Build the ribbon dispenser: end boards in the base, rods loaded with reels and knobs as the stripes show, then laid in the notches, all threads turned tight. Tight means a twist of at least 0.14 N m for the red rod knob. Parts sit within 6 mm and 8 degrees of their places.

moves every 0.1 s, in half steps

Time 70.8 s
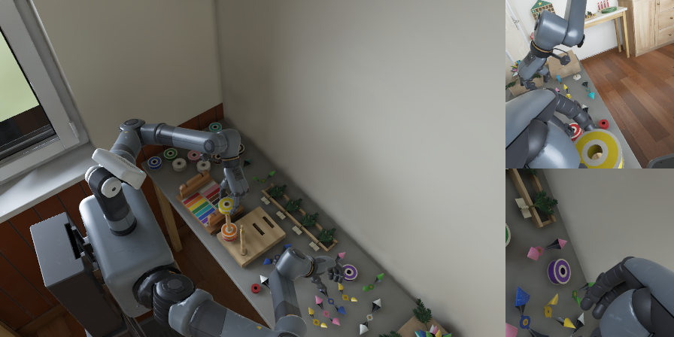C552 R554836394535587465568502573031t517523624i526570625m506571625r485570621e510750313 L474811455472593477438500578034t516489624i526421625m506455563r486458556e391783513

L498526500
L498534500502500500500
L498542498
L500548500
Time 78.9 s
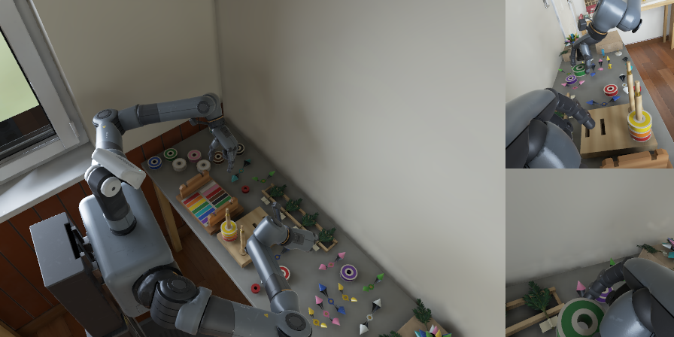C552 R536832434507593535598500480034t515510624i526578625m506544566r487541558e516771332 L467809499480593471418500557048t517498624i528410625m506456575r487460567e372771513

R488420567500464500500t504521498m500500497
R489418569500462500500m500501498r500501499
R488420567500462502500
R488420567500464500500e508460528
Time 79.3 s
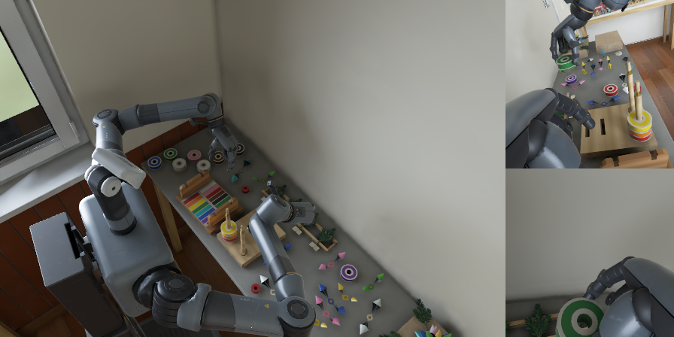C552 R534815449496593535600501509035t516510624i526578625m506545564r487542557e518762338 L467809499480593471418500557048t517498624i528410625m506456575r487460567e372771513

R489418569500464500500e507456533
R488420567500462500500e505458533
R485428560502464500500e504466529
R479442547502464500500
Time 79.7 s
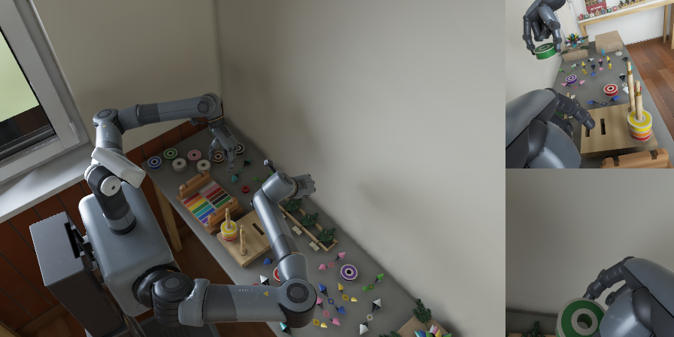C552 R531800462488593534595501533035t516510624i526578625m506545564r487542557e519753345 L467809500480593471418500557048t517498624i528410625m506456575r487460567e372771513

R469460530500462500500
R464476513500462500500
R458494498502464500500
R453502491502464500500
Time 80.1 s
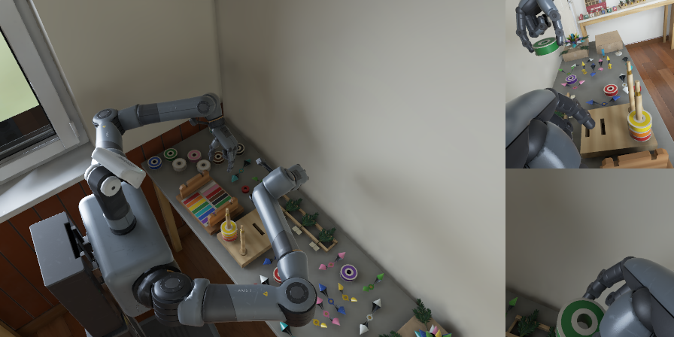C552 R521794465478593528579501561035t516510624i526578625m506545564r487542557e519751345 L467809500480593471418500557048t517498624i528410625m506456575r487460567e372771513

R451504489500464500500
R451504490500464500500
R451506490500462502500e498488490
R451506490500462502500e500490488
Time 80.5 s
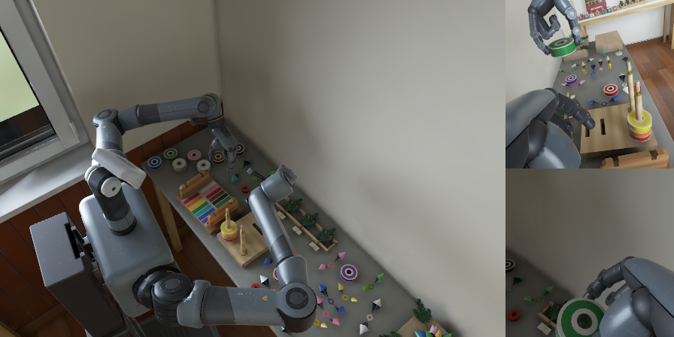C552 R510796463470593521559501581035t516510624i526578625m506545564r487542557e519750341 L467809499479593471418500557048t517498624i528410625m506456575r487460567e372771513

R451502490500464500500
R451502490500464500500
R451508490500462500500
R453504493500462500500
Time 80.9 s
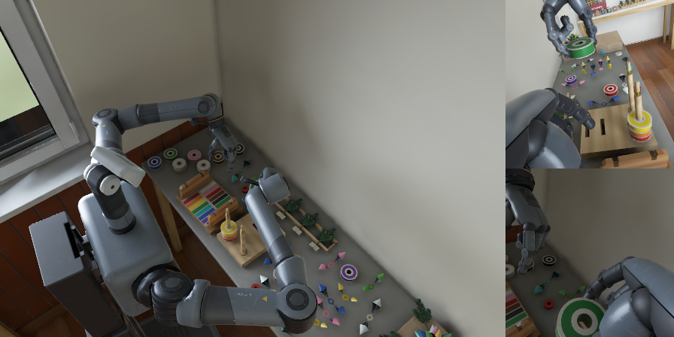C552 R499796460466593512534500594035t516510624i526578625m506545564r487542557e519749341 L467809499480593471418500557048t517498624i528410625m506456575r487460567e372770513

R451504492500464500500
R451502492500464500500
R449502490498462502500
R449504490498462502500t505521498i498479496r500501499
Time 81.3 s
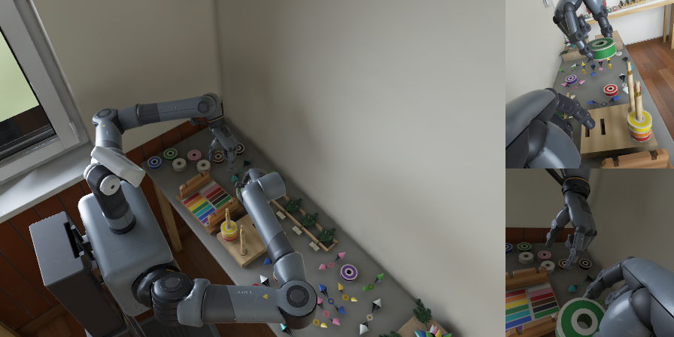C552 R488797458463593501506501600035t516510624i526578625m506545564r487542557e519750343 L467809499480593471418500557048t517498624i528410625m506456575r487460567e372770513

R451504490500464500500
R453506491500464500500
R453508493500464500500
R457516493500468500500
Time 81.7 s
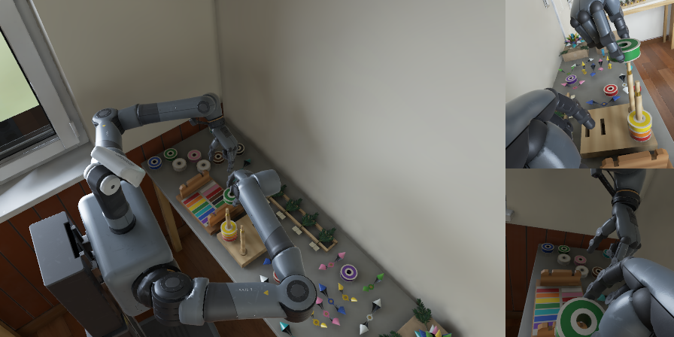C552 R477799456464593492478500598035t518510624i526578625m506545564r486543556e519752348 L467809499480593471418500557048t517498624i528410625m506456575r487460567e372770513

R466534495500476500500
R479548495500484500500e500522514
R490556497500492502500e498524512
R498544500e499518504
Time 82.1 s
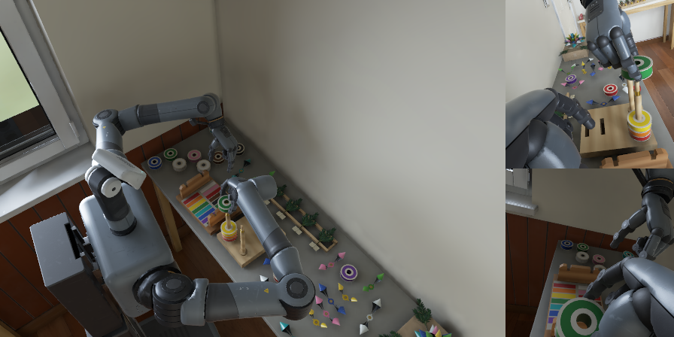C552 R473809455465593488468500595035t518510624i526578625m506545564r486543556e519758351 L467809500480593471417500556048t517498624i528410625m506456575r487460567e372772513

R498522500500500500500t502521497i498480496e500506500
hold
hold
hold
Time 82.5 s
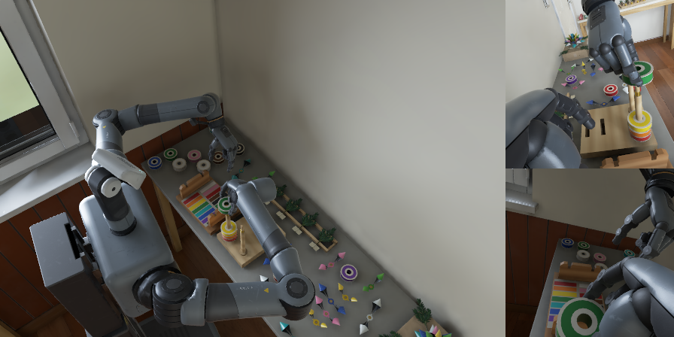C552 R473811455465593488468500595035t516510624i526578625m506545564r486543556e519758351 L467809499480593471418500557048t517498624i528410625m506456575r487460567e372771513

R502506500 L500500500
R502514500498500500500
R500524500
R500530500
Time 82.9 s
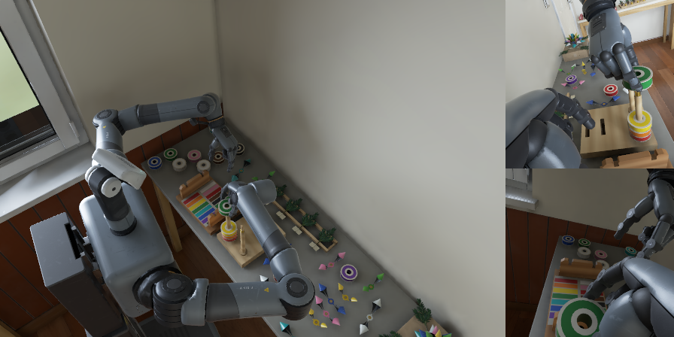C552 R473814455465593487468501595035t516510624i526578625m506545564r486543556e519760352 L467809500480593471418500557048t517498624i528410625m506456575r487460567e372771513

R500538500
R500544500
R500548500
R500552498
